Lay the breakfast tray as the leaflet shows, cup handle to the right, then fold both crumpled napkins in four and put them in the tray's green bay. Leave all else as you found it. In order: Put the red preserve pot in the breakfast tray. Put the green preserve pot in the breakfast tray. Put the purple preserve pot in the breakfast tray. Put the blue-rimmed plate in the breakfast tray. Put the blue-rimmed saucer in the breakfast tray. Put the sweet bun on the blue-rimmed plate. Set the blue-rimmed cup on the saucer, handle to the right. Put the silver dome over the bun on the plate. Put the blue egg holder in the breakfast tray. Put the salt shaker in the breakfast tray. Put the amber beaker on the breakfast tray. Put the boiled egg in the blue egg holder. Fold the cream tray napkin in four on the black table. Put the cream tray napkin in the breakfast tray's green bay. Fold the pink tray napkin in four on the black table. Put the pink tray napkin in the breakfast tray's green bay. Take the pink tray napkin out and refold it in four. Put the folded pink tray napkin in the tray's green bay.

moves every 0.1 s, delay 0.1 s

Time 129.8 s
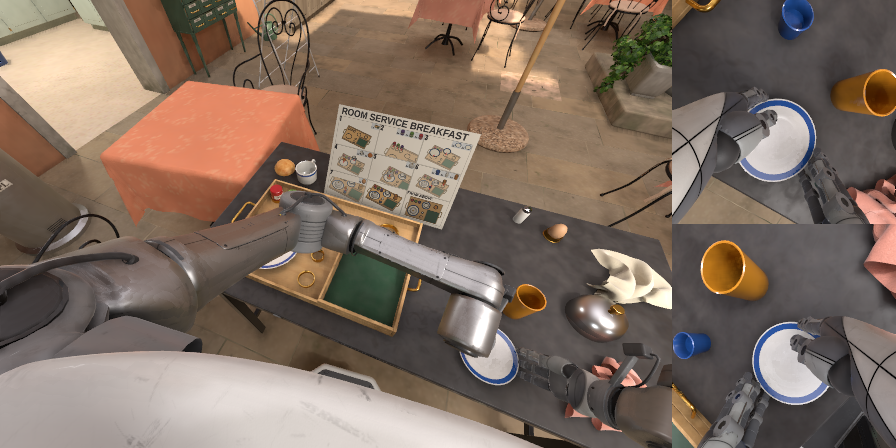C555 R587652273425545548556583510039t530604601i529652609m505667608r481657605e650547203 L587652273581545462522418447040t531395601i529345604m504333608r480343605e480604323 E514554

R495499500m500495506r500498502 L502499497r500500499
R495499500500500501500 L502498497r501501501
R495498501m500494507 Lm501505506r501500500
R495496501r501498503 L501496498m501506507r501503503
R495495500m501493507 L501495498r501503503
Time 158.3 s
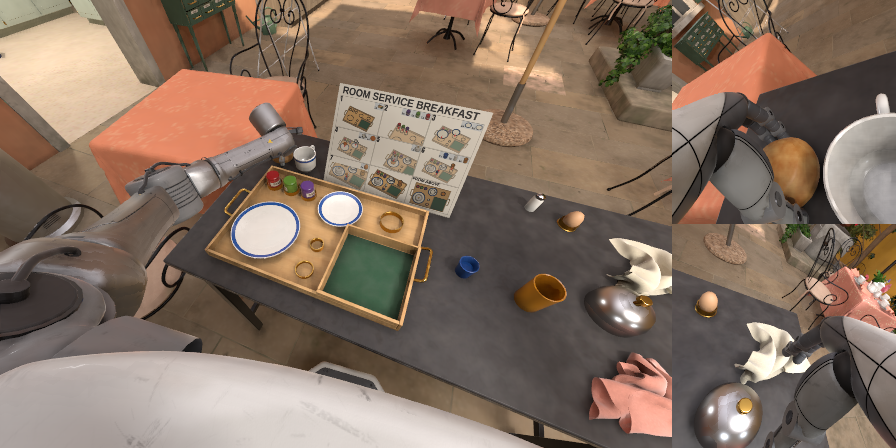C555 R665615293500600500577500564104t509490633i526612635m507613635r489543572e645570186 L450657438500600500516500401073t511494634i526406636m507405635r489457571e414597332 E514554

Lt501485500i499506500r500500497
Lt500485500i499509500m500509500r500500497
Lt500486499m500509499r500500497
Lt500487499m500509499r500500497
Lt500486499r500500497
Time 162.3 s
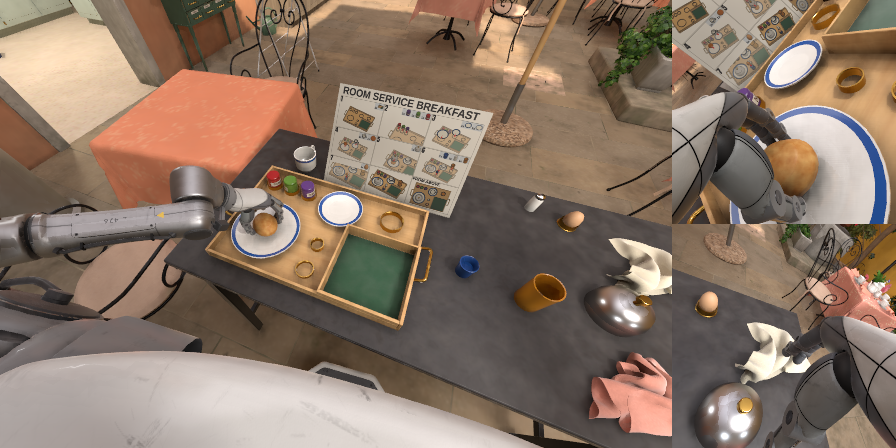C555 R665615293500600500577500564104t509490633i526612635m507613635r489543572e645570187 L448650353500600499423499436060t512487634i526412635m507411635r489453560e357579290 E514554

Lt496487498
Lt496487498
Lt496487498
Lt496487499
L500499500t496487499
Lt496487499
L500499499t495487498
Lt495487498
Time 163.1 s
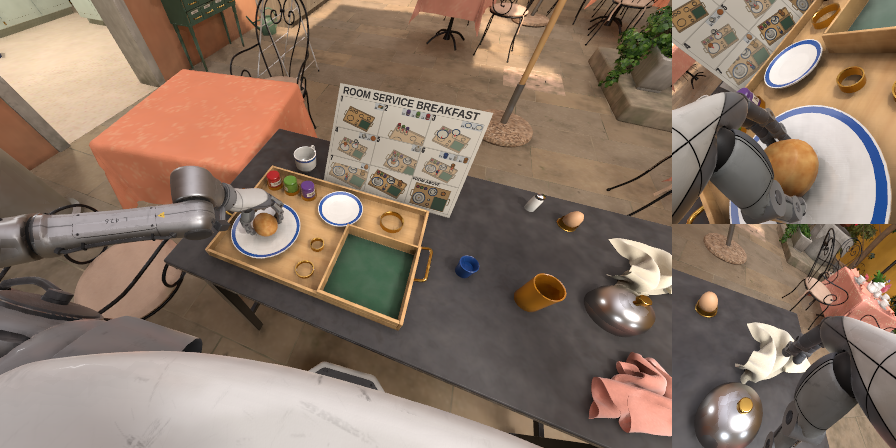C555 R665615293500600500577500564104t509490633i526612635m507613635r489543572e645570187 L448650353500600499423499436060t512487634i526412635m507411635r489453560e358579290 E514554

Lt495487498
Lt495487499
L500500499t495487499
L499501499t495487499
L499503499t495487498
L499503500t495487498
L500503500t495487498
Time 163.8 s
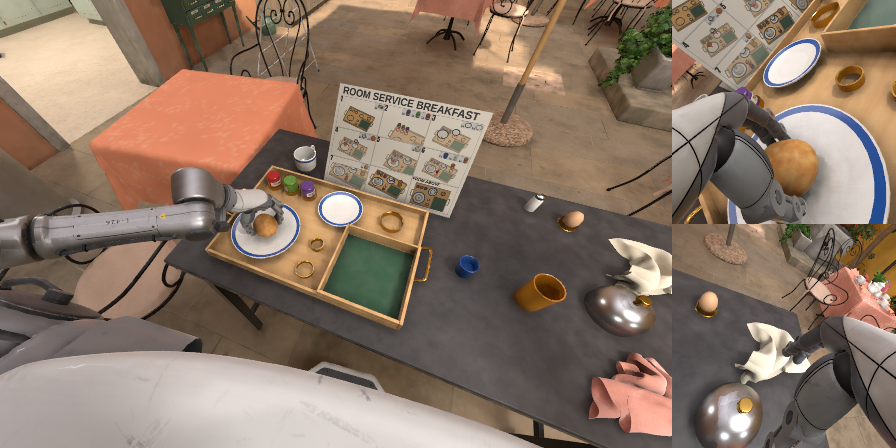C555 R665615293500600500577500564104t509490633i526612635m507613635r489543572e645570187 L448651353500600499423499436060t512487634i526412635m507411635r489453560e358580290 E514554

L499503499t494488498
L499504499501501499500t494488498
L499504499t494487498
L499504499t494487499
L499503499t494487499i500506500
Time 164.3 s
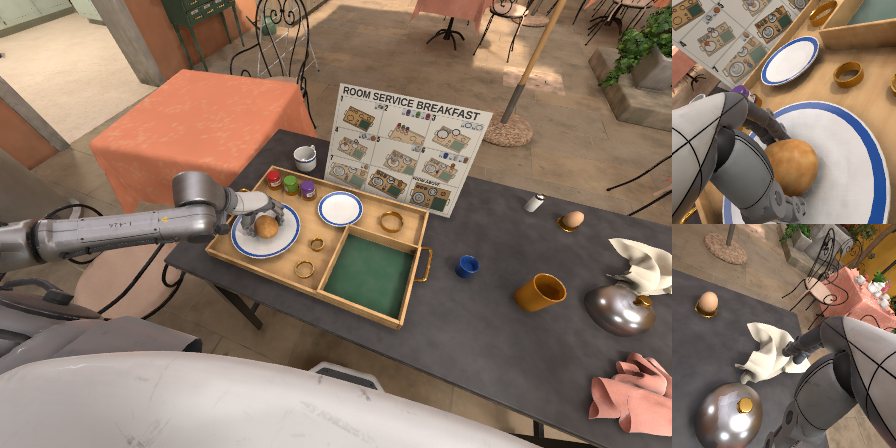C555 R665614293500600500577500564104t509490633i526612635m507613635r489543572e645570187 L448653354501600500422500437060t512487633i526412635m507411635r489453560e358581289 E514554

L499504499t494487499
L499499499t494487499
L499499499t494487498
Lt494487498i500505499
Lt494487498
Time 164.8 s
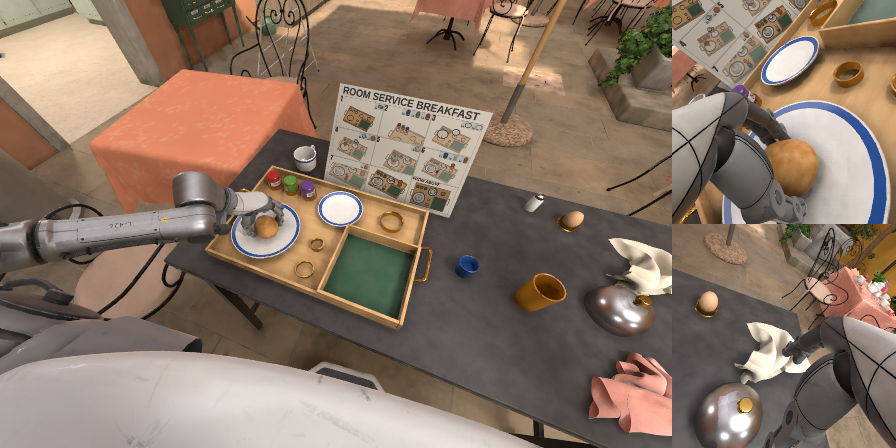C555 R665614293500600500577500564104t509490633i526612635m507613635r489543572e645570187 L448653354500600500423500437060t512488633i526412635m507411635r489453560e358581289 E514554

Lt494487498
Lt494487499i500505500
Lt496491499i500503500m500504500
Lt499498500i500501500m500501500
Lt500501500i500499500m500499500
hold
Lt500501500i500499500m500499500
Li500499500m500499500
Lt500503500i500496500m500496500
Lt499506500i500491500m500492500r500502504
Lt498510500i499489500m499490500r500503507
Lt498510500i499489500m499490500r500503507
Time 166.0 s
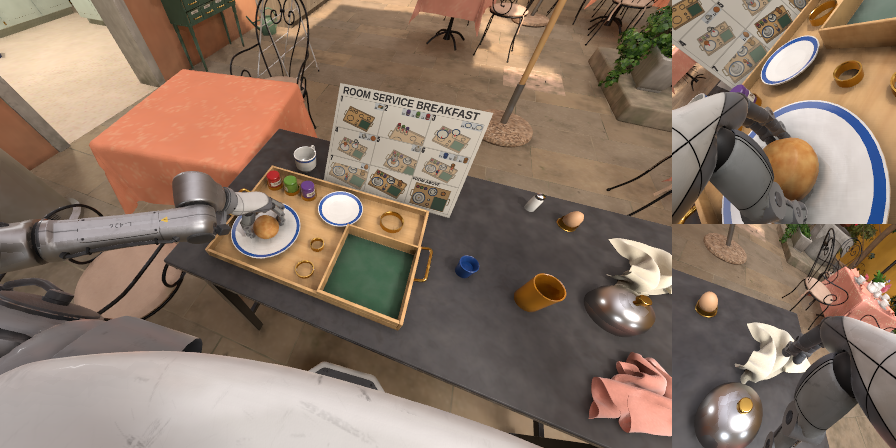C555 R665615293500600500577500564104t509490633i526612635m507613635r489543572e645570187 L448653354500600500423500437074t511494634i526404635m508404635r489454562e358581289 E514554

Lt499509500i499491500m499491500r500501506
Li500495500m500495500r500501504
Lr500500503
Lr500500502
hold
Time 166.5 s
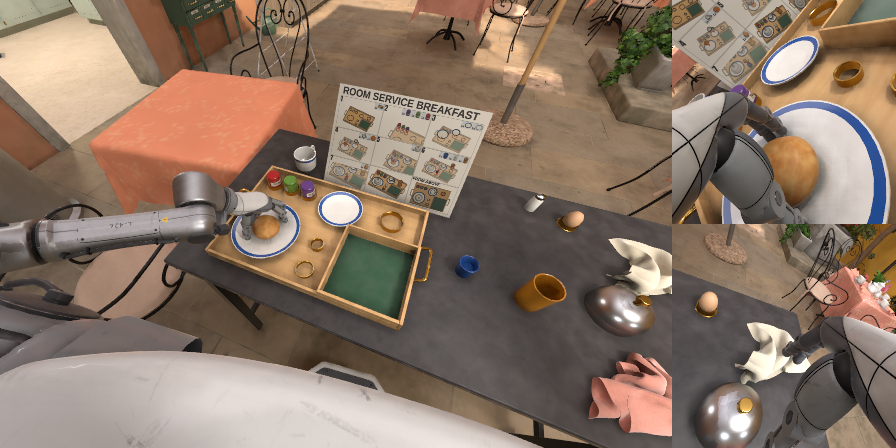C555 R665615293500600500577500564104t509490633i526612635m507613635r489543572e645570187 L448653354500600500423500437095t510505634i526393635m507394635r489456571e358581289 E514554

hold
L500493499t500502500i500498500m500498500
L500485499
L500474500t500501500m500498500
L500466502
L502460509500499500500
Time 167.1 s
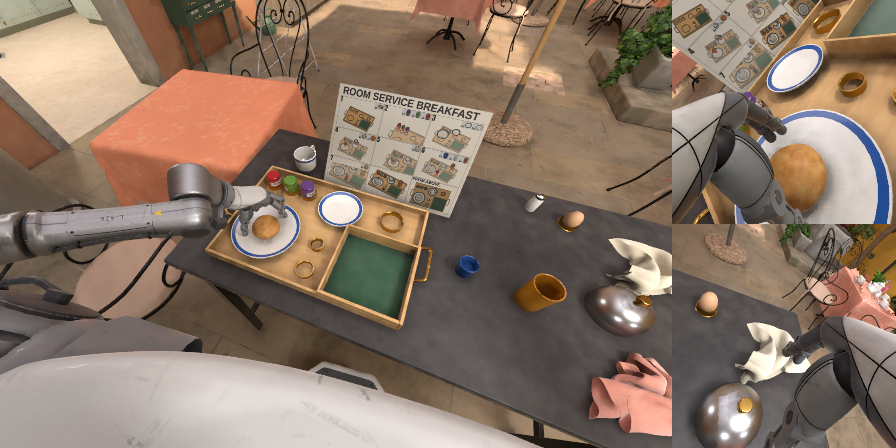C555 R665615293500600500577500564104t509490633i526612635m507613635r489543572e645570187 L448642354500600500423500437099t509506634i526391635m507392635r489456571e356575291 E514554

L505460516500497500500
L506471518500492500500
L505485517500486500500
L506495519500483500500
L508497524500482500500
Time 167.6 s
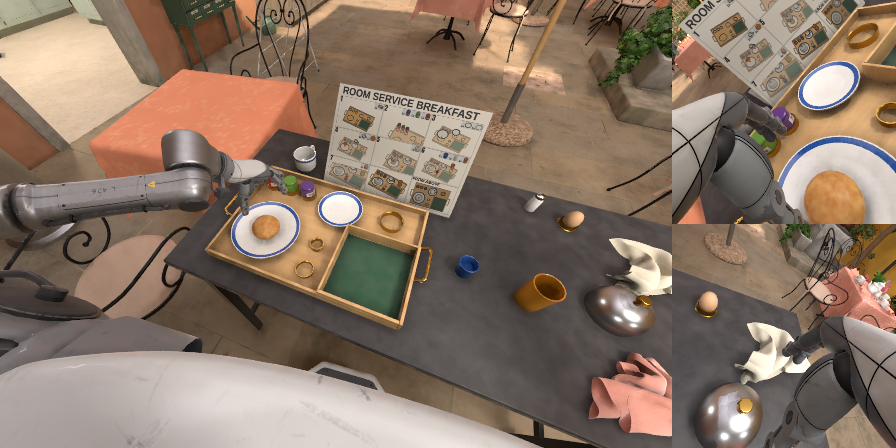C555 R665614293500600500577500564104t509490633i526612635m507613635r489543572e645570187 L451632363500600500435500424099t509506634i526391635m507392635r489456571e359574297 E514554

L509498528500482500500
L509499529500482501500
L509499529501482501500
L510498530501482500500
L510498530501482500500
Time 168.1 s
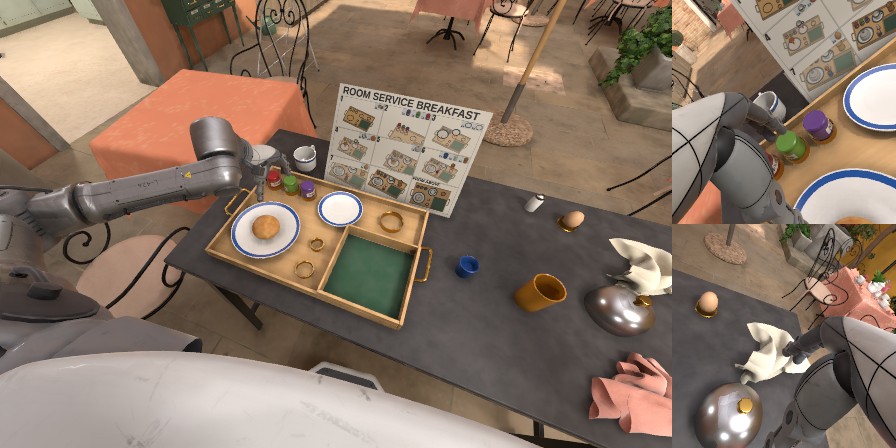C555 R665615293500600500577500564104t509490633i526612635m507613635r489543572e645570187 L457631380501600499465499406099t509506634i526391635m507392635r489456571e371586307 E514554

L509498530501482501500
L509499529501482501500
L509499529501482501500
L510499529501482500500
L510498530501482500500
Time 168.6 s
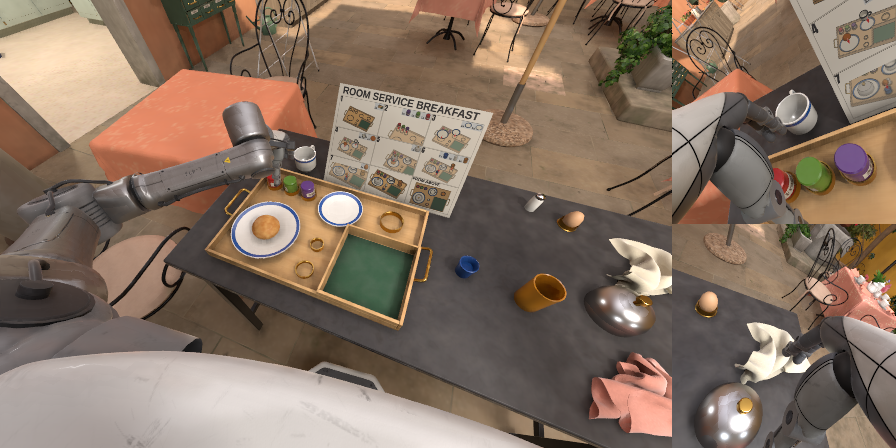C555 R664615293500600500577500564104t509490633i526612635m507613635r489543572e645570187 L462630395501600499497499400099t509506634i526391635m507392635r489456571e386594318 E514554

L509498530501482501500e534504523
L509499530501483501500e534501523
L509499530501483501500
L509499529501482500500
L508499527501482500500
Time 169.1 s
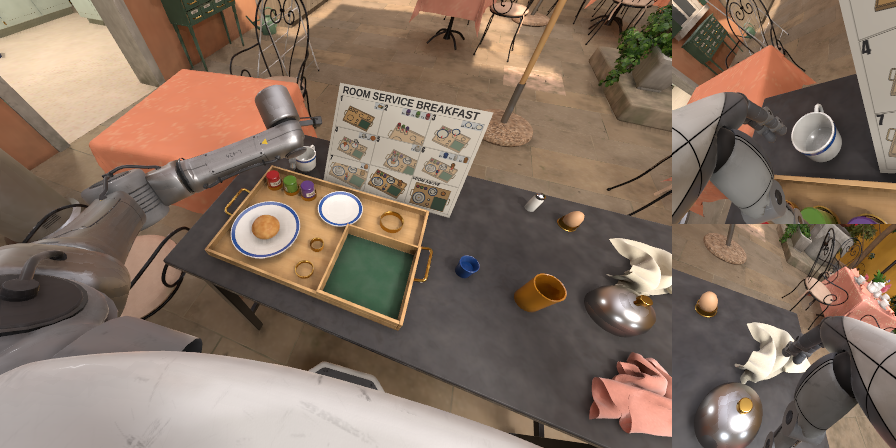C555 R664614293500600500577500564104t509490633i526612635m507613635r489543572e645570187 L467630410501600499528499404099t509506634i526391635m507392635r489456571e403595329 E514554

L507500525501482500500
L506501523501483501500
L506504520501485501500
L507513520501491501500
L506521519
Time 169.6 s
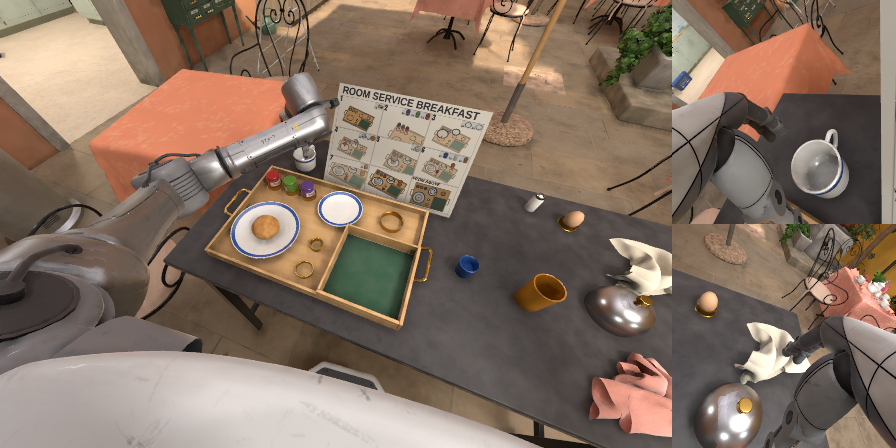C555 R664614293500600500577500564104t509490633i526612635m507613635r489543572e644569186 L470632421500600499549500413099t509506634i526391635m507392635r489456571e420594336 E514554

L504522515
L502517508
L500509503
hold
hold
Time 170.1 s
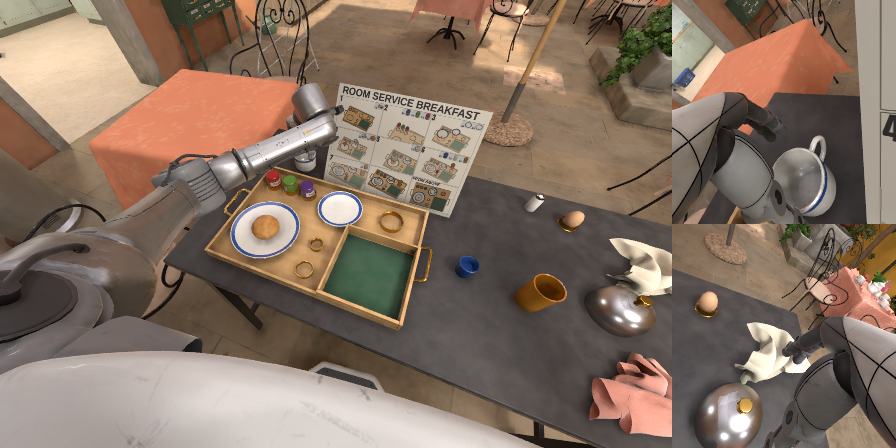C555 R664614293500600500577500564104t509490633i526612635m507613635r489543572e644570186 L472639425499600500549500413099t509506634i526391635m507392635r489456571e425596336 E514554

L499500499
hold
hold
hold
L498500498
hold
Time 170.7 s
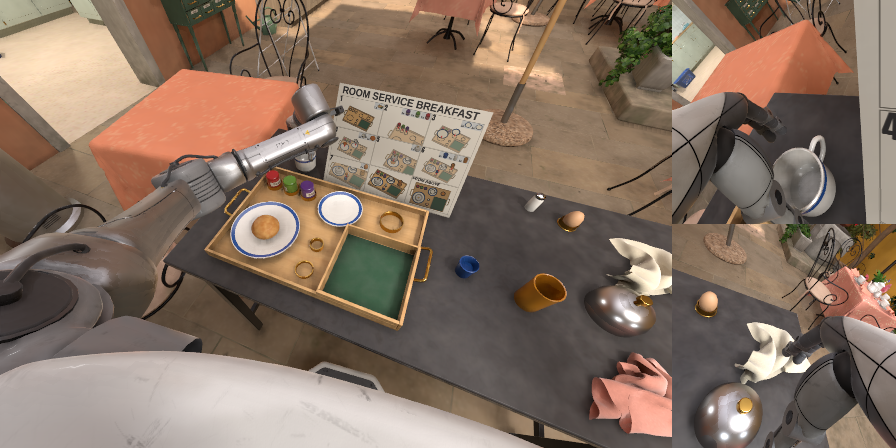C555 R664614293500600500577500564104t509490633i526612635m507613635r489543572e644569186 L472640425499600500549500413099t509506634i526391635m507392635r489456571e425596336 E514554

hold
hold
L499502500
L499505500
L499509499e502500500
L499511499500500499500
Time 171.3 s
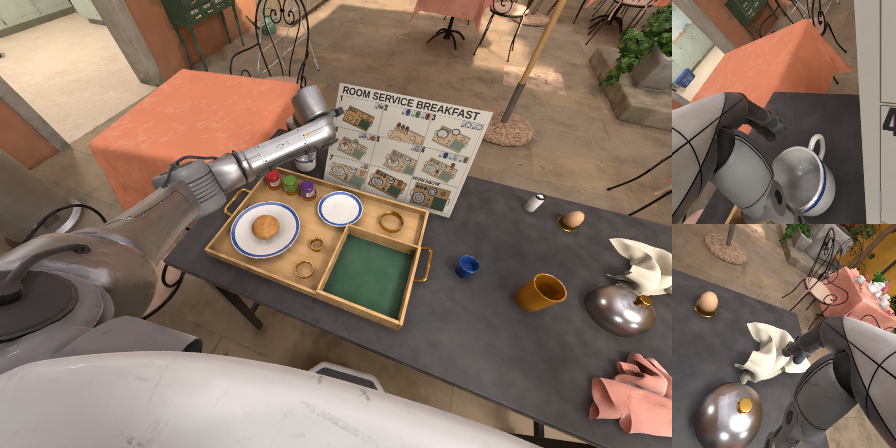C555 R664614293500600500577500564104t509490633i526612635m507613635r489543572e644570186 L472642425500600500549500413099t509506634i526391635m507392635r489456571e425596335 E514554

L498513499
L498513499
L498510499
L500506499
L500503499
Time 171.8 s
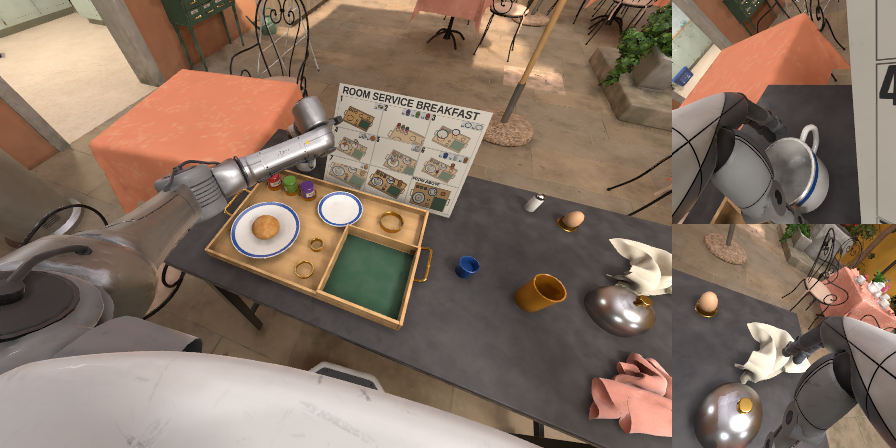C555 R664615293500600500577500564104t509490633i526612635m507613635r489543572e644570186 L472648425500600500549500413099t509506634i526391635m507392635r489456571e426598334 E514554

hold
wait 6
Lt501496500i500503500m500504500
Lt501494500i500505500m500505500
Lm500505500
Lt501495500i500504500m500505500
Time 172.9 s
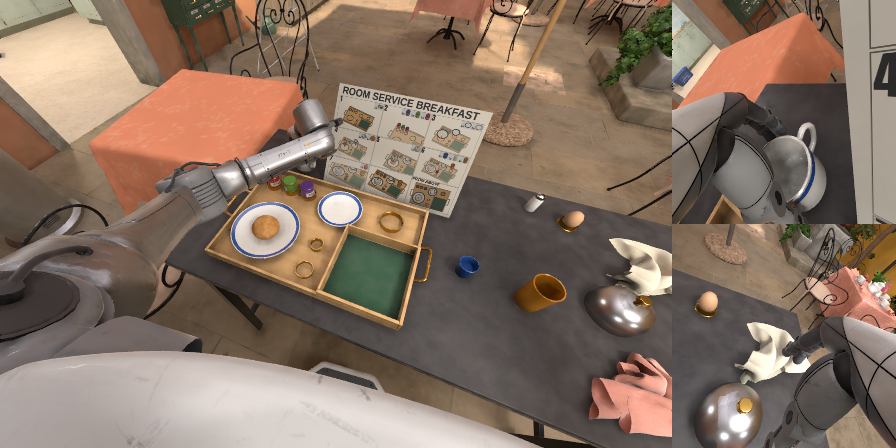C555 R664615293500600500577500564104t509490633i526612635m507613635r489543572e644570186 L472648425500600500549500413089t510501634i526396636m507396635r489456571e426599334 E514554

Lt501494500i500505500m500505500
Lt501494500m500505500
Lt501494500i500505500m500505500
Lt501494500i500505500m500505500
Lt501495500i500505500m500505500
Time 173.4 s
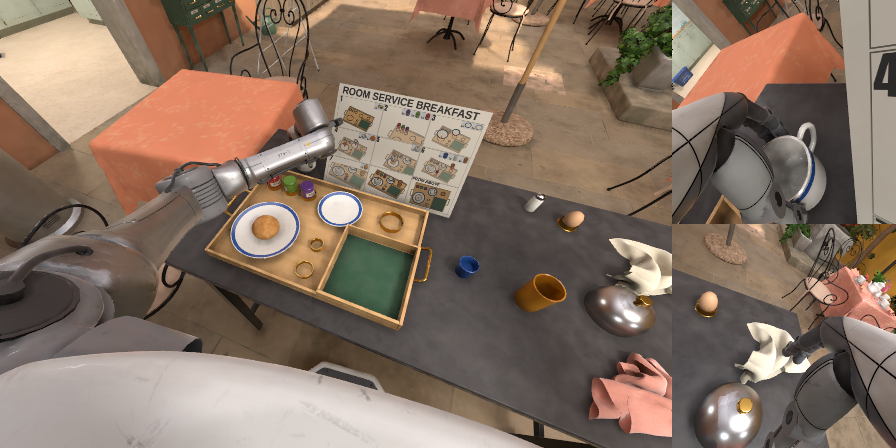C555 R664615293500600500577500564104t509490633i526612635m507613635r489543572e644570186 L472648425500600500549500413075t511494634i525402635m507403635r489456571e426599334 E514554

Lt500499500i500505500m500505500
Li500505500m500505500
Li500505500m501500500
Lt501492500i500501500m500502500
Lt501481499i500505500m500506499r500500497
Lt502472497i499510500m499512498
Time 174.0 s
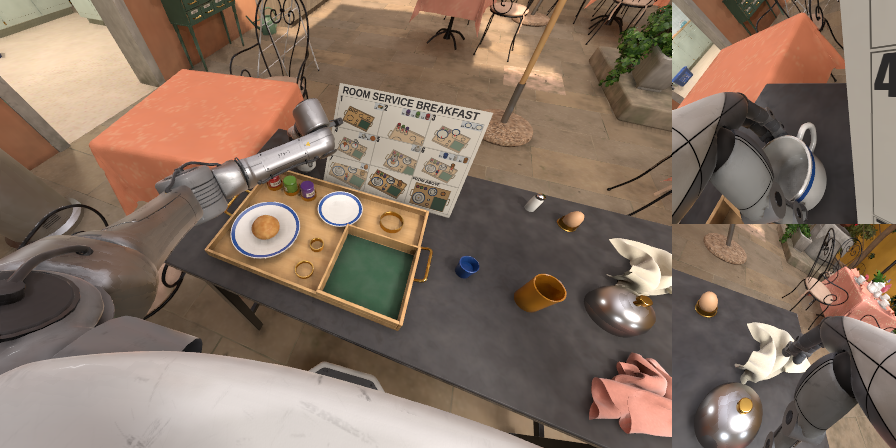C555 R664615293500600500577500564104t509490633i526612635m507613635r489543572e644570186 L472648425500600500549500413067t512490634i526407635m507407635r489456570e426599334 E514554

Lt502472497i499512500m500513498r500500497
Lt502472496i499514499m500515497r500500497
Lt502473496r500500497
Lt502473496r500500497
L498498499t502473496r500499497
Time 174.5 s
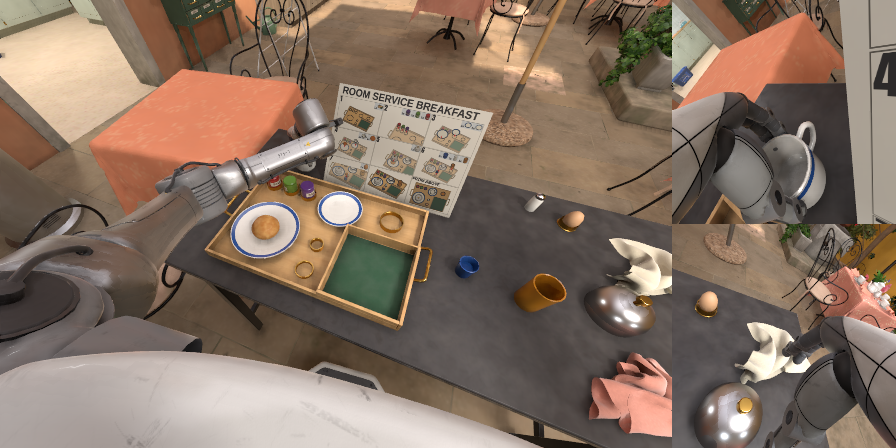C555 R664615293500600500577500564104t509490633i526612635m507613635r489543572e644570186 L472648425500600500549500413065t512489634i526408636m507408635r489456565e426599334 E514554

Lt502472496r500499497
Lt502472496r500499497
Lt502472496r500499497
Lt502472496
L499494499500501500500t502472496r500499499
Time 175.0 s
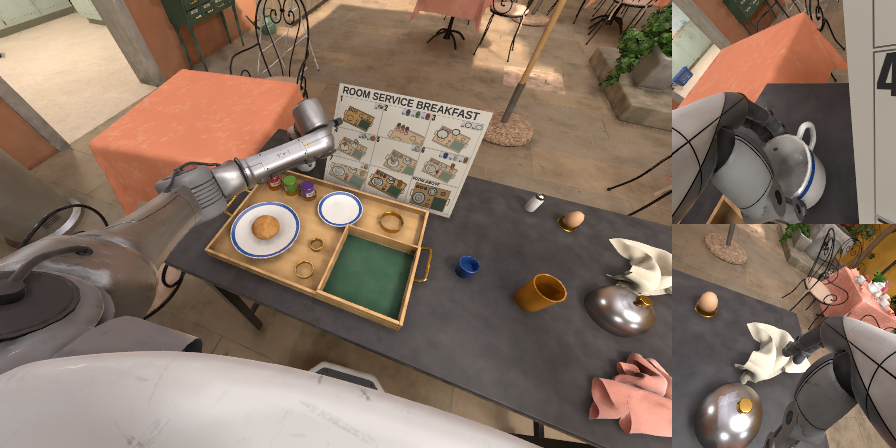C555 R664615293500600500577500564104t509490633i526612635m507613635r489543572e644570186 L472648425500600500549500413065t512489634i526408636m507408635r489455561e426599334 E514554

L499489499t502472496m500514498
L499482499500501500500t502472496
L499476498500502500500t502472496
L498469497t502472496
L499466496499503500500t502472496
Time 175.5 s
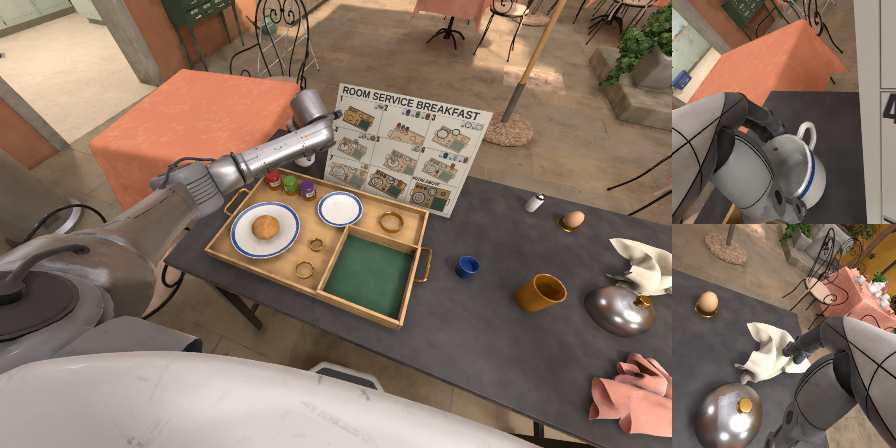C555 R664615293500600500577500564104t509490633i526612635m507613635r489543572e644570186 L472637424500600500547500412065t512489634i526408636m507408635r489454561e423596335 E514554

L500467492499505500500t502472496i498514499e489486504
L501472486500509500500t502472496
L501481483500513500500t502472496
L501489482499516500500t502472496
L502495481499517500500t502472496
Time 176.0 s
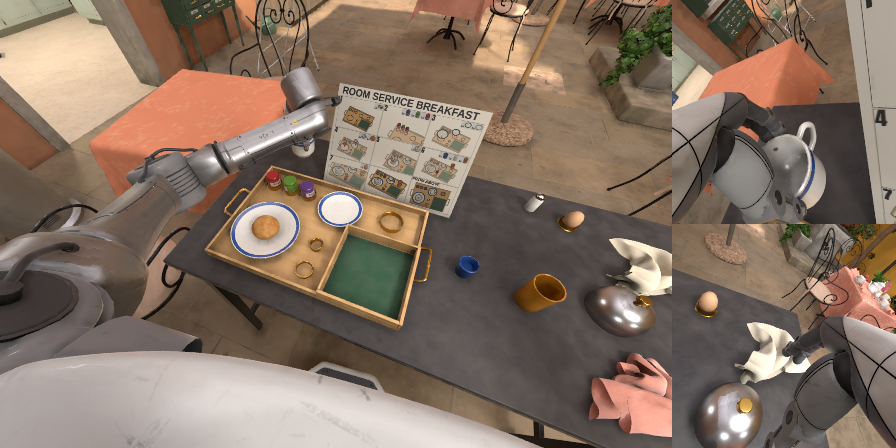C555 R664615293500600500577500564104t509490633i526612635m507613635r489543572e644570186 L472627419500600500531500405065t512489634i526408636m507408635r489454561e414592335 E514554

L503497479500517500500t502472496
L504498477500517499500t502472496
L504498477499518499500t502472496
L506499477499518499500t502472496
L507499476499518500500t502472496
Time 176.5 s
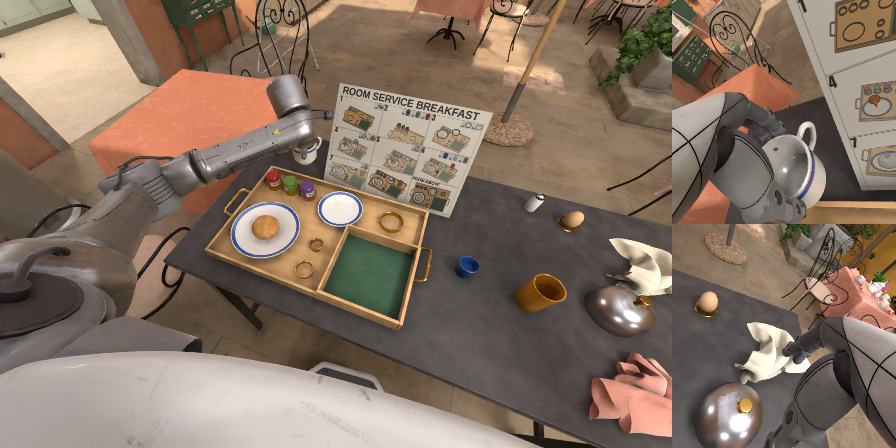C555 R664615293500600500577500564104t509490633i526612635m507613635r489543572e645570186 L476626406500600500497500400065t512489634i526408636m507408635r489454561e404593330 E514554

L509500475500518500500t502472496e485497494
L510499476500517499500t502472496
L511499478499517499500t502472496
L511500479499518500500t502472496
L512500479499518500500t502472496
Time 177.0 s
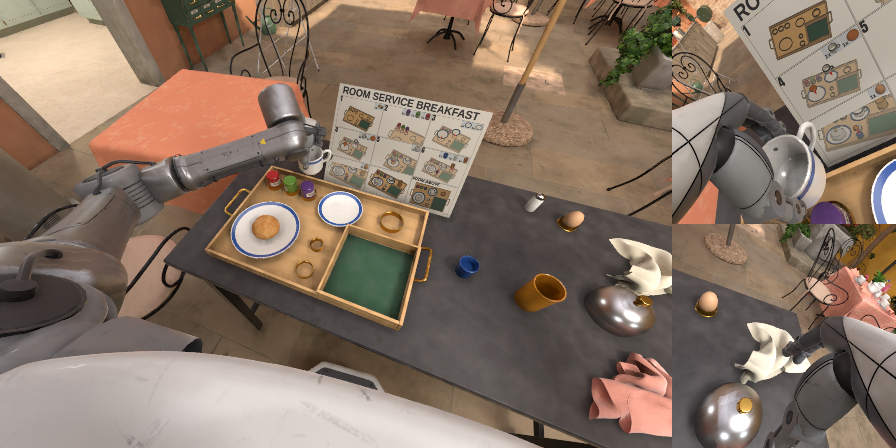C555 R664615293500600500577500564104t509490633i526612635m507613635r489543572e645570187 L481626396499600500469500405065t512489634i526408636m507408635r489454561e397592327 E514554

L514500479500517499500t502472496
L515500478500517499500t502472496
L516500478500518499500t502472496
L516500478499518500500t502472496
L517500478499517500500t502472496
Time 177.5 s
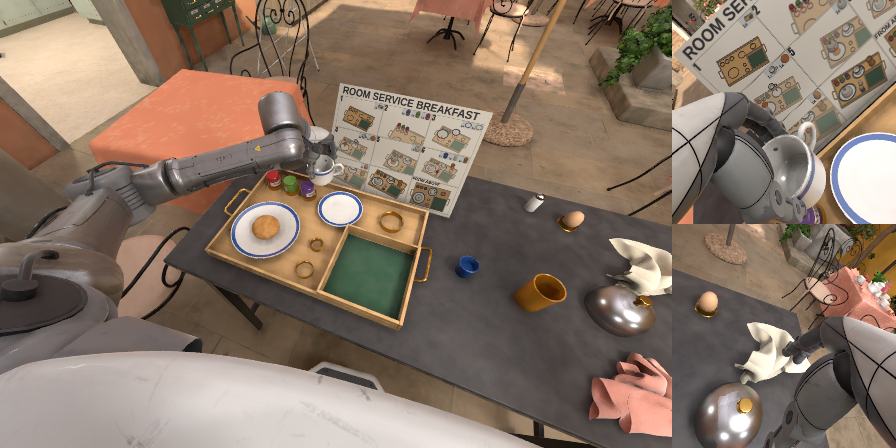C555 R664615293500600500577500564104t509490633i526612635m507613635r489543572e645570187 L490627384499600500438499421065t512489634i526408636m507408635r489454561e395591326 E514554

L517500478500517499500t502472496
L517500478500518499500t502472496
L514501481499518500500t502472496
L512503484499516500500t502472496
L511512486499512499500t502472496i498514499
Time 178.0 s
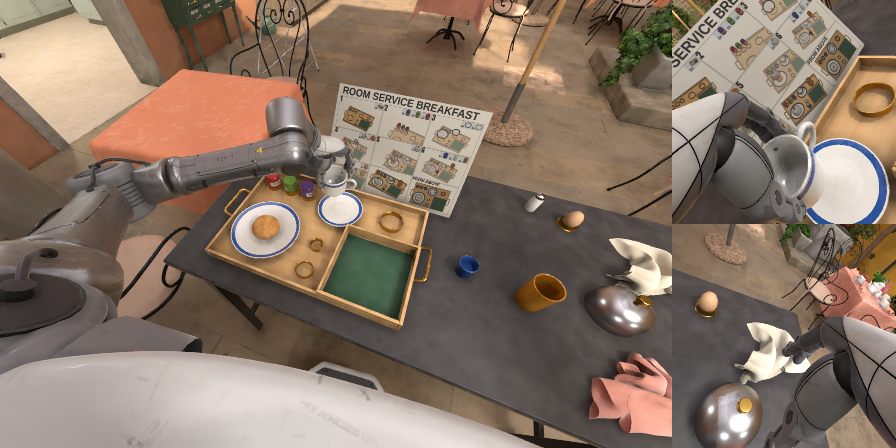C555 R664615293500600500577500564104t509490633i526612635m507613635r489543572e645570187 L498628375499600500419499441065t512489634i526408636m507408635r489454561e396590328 E514554

L510519487500507499500t502472496
L507523491t502472496
L503522495t502472496
L501517498t502472496
L500512498t502472496
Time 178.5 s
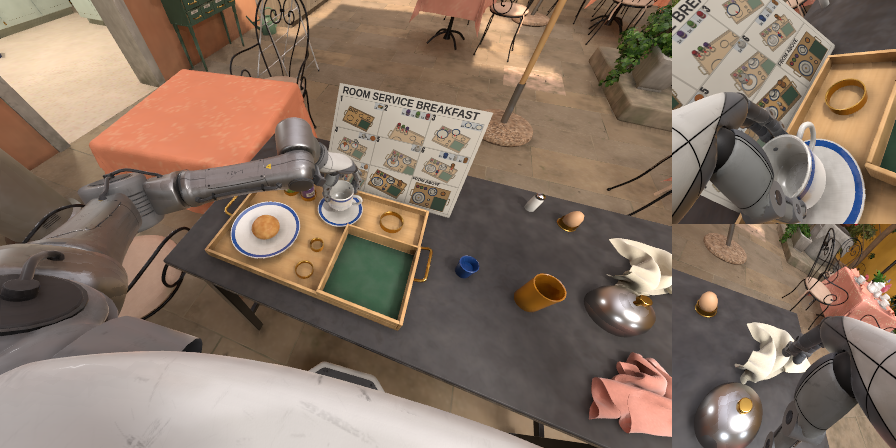C555 R664615293500600500577500564104t509490633i526612635m507613635r489543572e645570187 L501639372500600500416499446065t512489634i526408636m507408635r489454561e398596325 E514554

L499506499t502472496
Lt502472496
Lt502472496
Lt502472496
Lt502472496
L499499499t502472496
L499500499t502472496
L499502499t502472496
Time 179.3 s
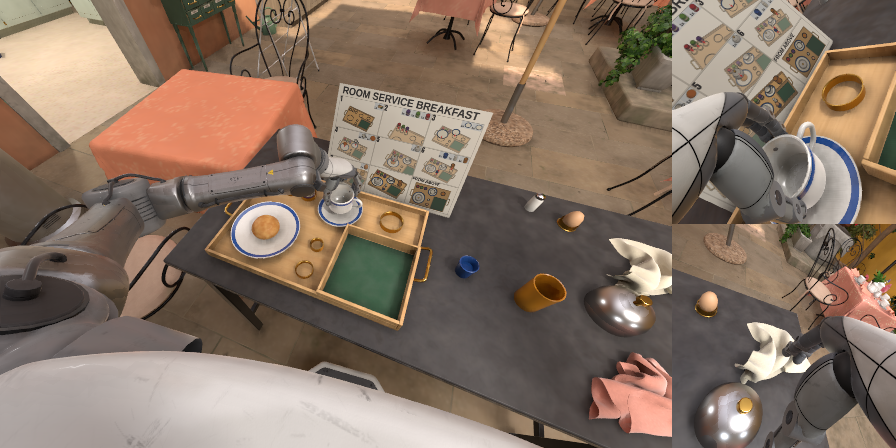C555 R664615293500600500577500564104t509490633i526612635m507613635r489543572e645570187 L502641372500600500416500446065t512489634i526408636m507408635r489454561e398597325 E514554

L499503499t502472496
L499503499t502472496
L498503499t502472496
L498503499t502472496
L498503499t502472496
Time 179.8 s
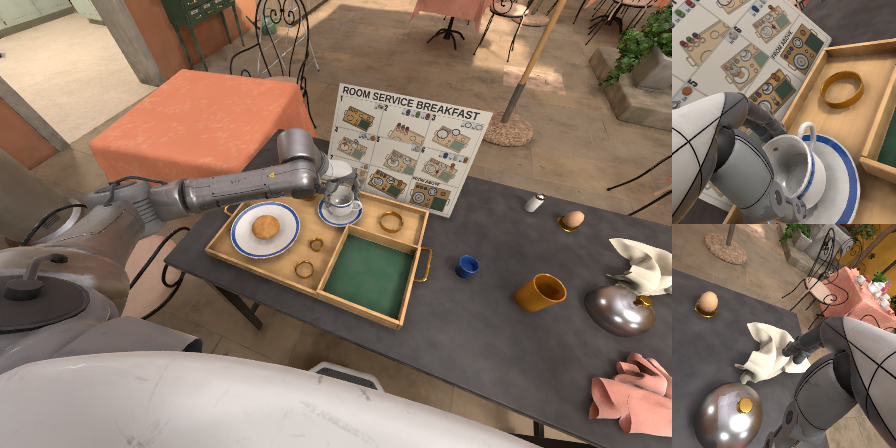C555 R664615293500600500577500564104t509490633i526612635m507613635r489543572e645570187 L501644371500600500416500446065t512489634i526408636m507408635r489454561e398598324 E514554

L499502499t502472496
L499503499t502472496
L499505499t502472496
L499499499t502472496
Lt502472496
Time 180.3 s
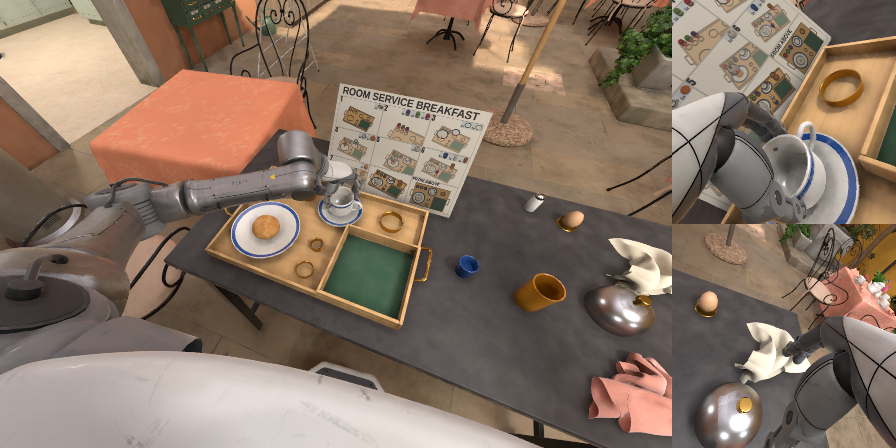C555 R664615293500600500577500564104t509490633i526612635m507613635r489543572e645570187 L501644372500600500416500446065t512489634i526408635m507408635r489454561e399599324 E514554

L499499500t502472496
Lt502472496
Lt502472496
Lt502472496
Lt501483498i499508499m500508499
Lt500497500i500501500m500502500
Lt500501500i500499500m500499500
hold
Lt500501500i500499500m500499500
Li500499500m500499500
Lt499503500i500496500m500496500
Lt499508500i500493500m500493500r500501504
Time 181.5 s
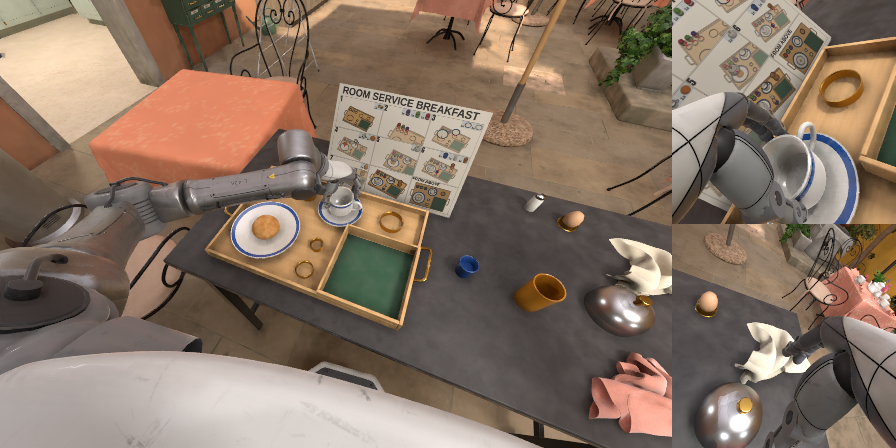C555 R664615293500600500577500564104t509490633i526612635m507613635r489543572e645570187 L501644372500600500416500446072t512492634i526405635m507405635r489454561e399598324 E514554

Lt498510500i499490500m500490500r500501506
Lt498510500i499490500m500490500r500501506
Lr500501506
Li500498500m499498500r500501505
hold
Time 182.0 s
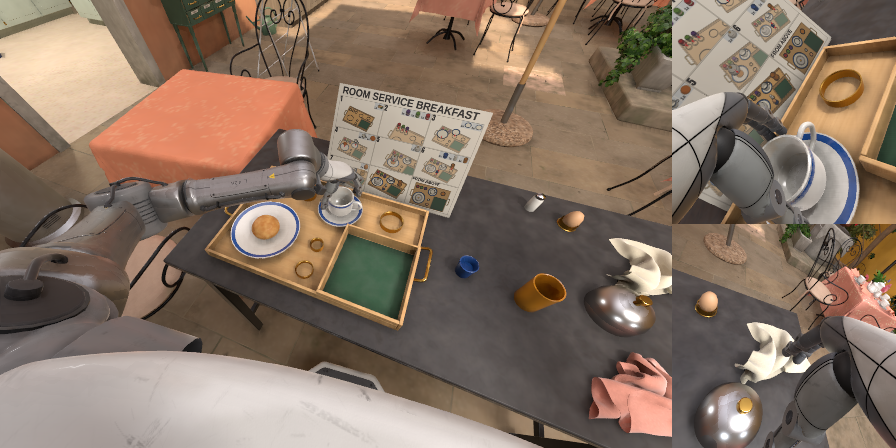C555 R664615293500600500577500564104t509490633i526612635m507613635r489543572e645570187 L501644372500600500416500446096t510505634i525393635m507393635r489456569e399598324 E514554

L499500499
hold
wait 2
R499500499t501504501i500498501m500497500 L499492499
R499501500500499500500t501508501i500494501m500493500 L498484499
R499503500t502510500i500491500m500491500 L498474500
